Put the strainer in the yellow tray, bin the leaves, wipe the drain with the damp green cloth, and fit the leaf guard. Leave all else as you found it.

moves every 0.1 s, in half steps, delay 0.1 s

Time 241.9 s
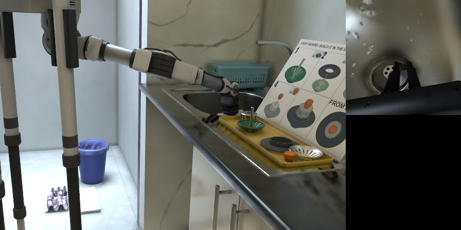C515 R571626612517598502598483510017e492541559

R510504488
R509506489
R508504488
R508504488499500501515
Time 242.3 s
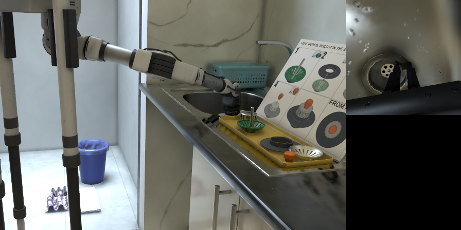C515 R572626610517598502598482510015e492541559

R506496492
R503486497500498500500
R501472501500494500500
R501464501499492499500e505474493
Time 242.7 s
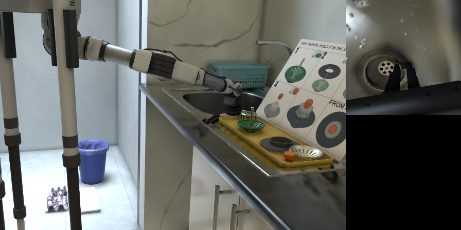C515 R573625608517599502598483510015e492541559

R503474503497494500500
R501490501
hold
hold
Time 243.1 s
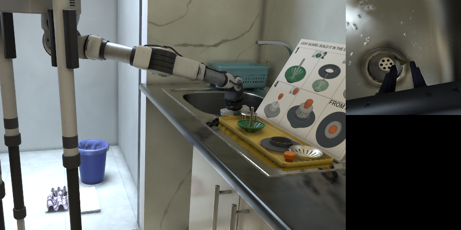C515 R573620609517599501597483515030e492537558

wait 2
R497504500501506499500
R497506500503512500500
R494510500501518501500
R496512501500522500500
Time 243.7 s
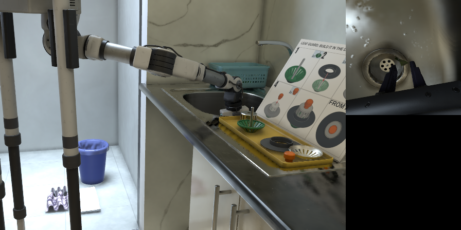C515 R573621609517599502598483509030e492538558

R494516503501522499500
R496514501501518499500
R496516498500510500500
R497516500500504500500
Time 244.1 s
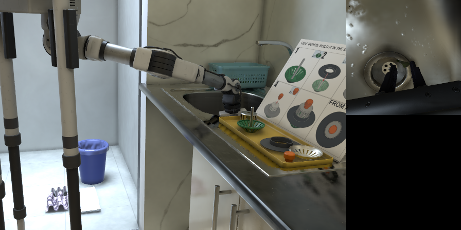C515 R572624609517598500598483495030e492539558

R500514500
R500510500
R500506500
hold
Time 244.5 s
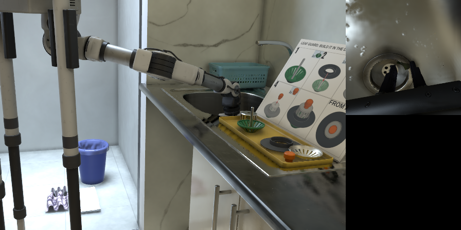C515 R572626609517598500598483494030e492541559

R500502494
R499502487
R499502484
R498502486
R498502486
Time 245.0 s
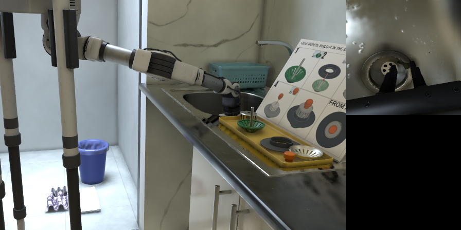C515 R572626607518598500598482494030e491541557

R499502484
R501498489
R499492496
R501490499500500497500e500486494
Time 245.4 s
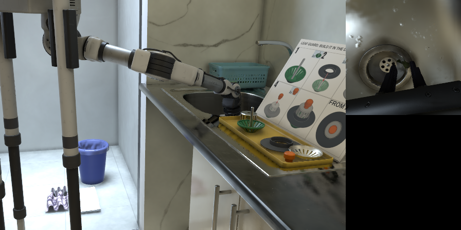C515 R571626604518598500598482494030e491541555

R506492497499500493500
R510496496499500490500
R511500498499500490500
hold
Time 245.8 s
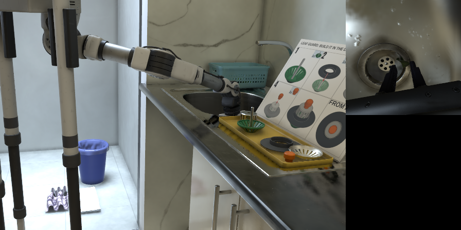C515 R572625604522598499597478494030e491539554

hold
hold
R501506501
R500510503500500497500
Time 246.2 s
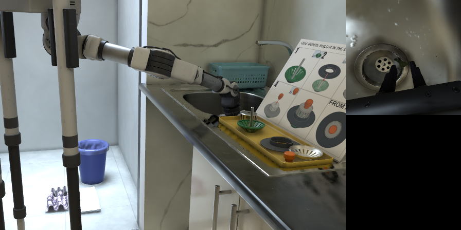C515 R573625604524597499597476494030e491539553

R500512503
R500510500
R500506500
R499504501
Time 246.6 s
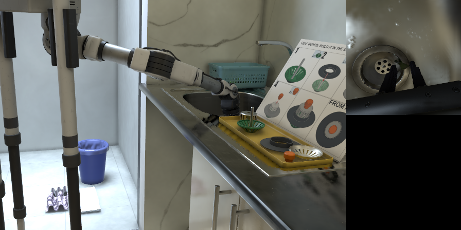C515 R573627604525597499597475494030e491540554

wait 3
R499504501500500503496
hold
hold
R499504501500500500500
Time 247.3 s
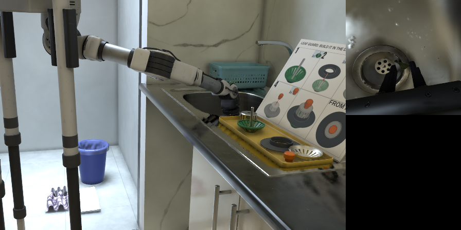C515 R573627604525597499597475494030e491540554

hold
R497504500500500500496
hold
R496506501500500503496
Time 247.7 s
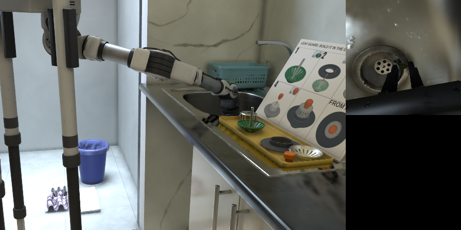C515 R574627604526597499596474494024e491540553

hold
R496506501500498503496
hold
R497506500499500501496
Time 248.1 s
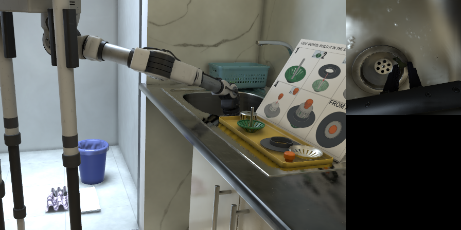C515 R574626604526597499596474494019e491540553

hold
hold
hold
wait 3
R492486500
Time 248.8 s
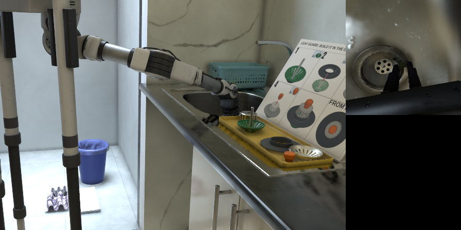C515 R574626604526597499596474494018e491540553

R486466502
R484448501e497464473
R480442499501498501500e498456474
R473428494503498503500
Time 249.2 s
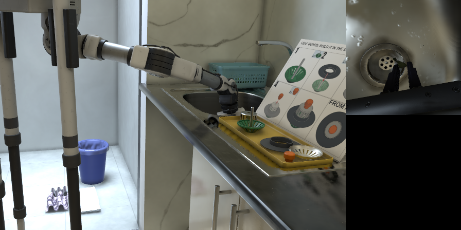C515 R571621605526597498596474494018e490536550

R466412493504498502500
R458404487504496502500
R454398485504496502500e474438442
R450394486504496502500e473432449
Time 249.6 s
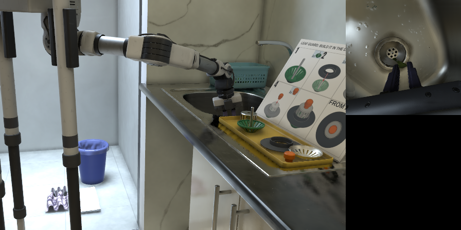C515 R565604603525597501597475496018e487525540

R447396489503496503500e471434456
R438402494504496504500e468446456
R429408502505494506500e468446462
R416420512504494507500
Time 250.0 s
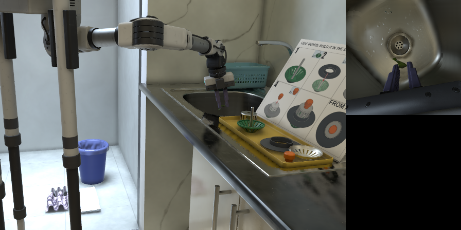C515 R553582601524597504597476498018e481512530

R406434521505494509500
R398450533507494510500e476468479
R393466537505494512500
R392480544504494513500
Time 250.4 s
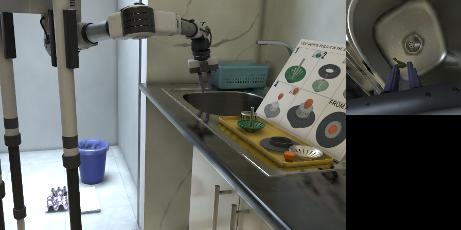C515 R534568604519598509598481501018e474503524

R389490547504496513500e494488497
R387498551504496513500e501488507
R388500553505496512500e504492510
R390502554505494512500e509498513
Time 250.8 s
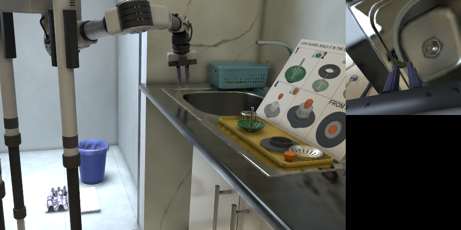C515 R512566614511599511599488504018e473500523

R390502551505494512500e512498516
R390502551504494513500e519498526
R390504551504496513500e521498532
R393506554505496512500e525500539
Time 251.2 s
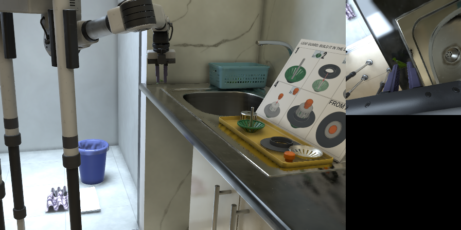C515 R489566624503599514600496508018e475499527

R394512556507496510500e528500545
R398520557505494509500e534502561
R404530561504494504500e539502575
R409540564504496502500e541506590
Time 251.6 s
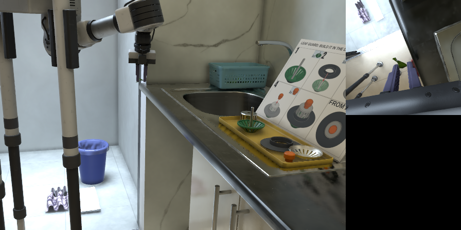C515 R467569636496598517599502511018e481499537

R416550565504496499500e539508602
R427560566504496496500e536514616
R437568568505496493500e529520625
R446576568503496492500e524528630
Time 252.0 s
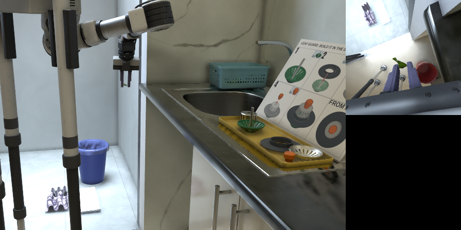C515 R450579649496598519599501514018e489500558

R454582566503496489500
R460584566502496487500
R463588566503498486500
R466588566503498486500e486562621
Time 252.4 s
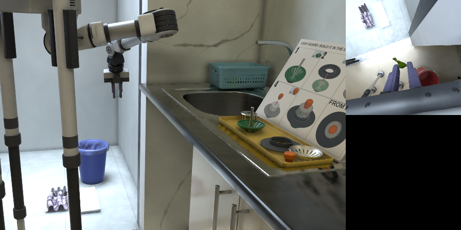C515 R440595663502598521598494517018e493508585

R464588565503498486500e478558615
R464586565502496485500
R466588566502496485500
R466588566501498486500
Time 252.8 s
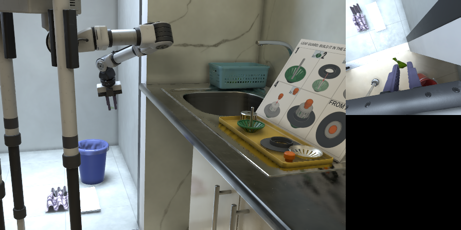C515 R432614677512597523597484518018e489521610

R466588566502498487500e445566591
R466586566503498486500e438560586
R466586566503498486500e434564576
R467588565502496487500e430564569
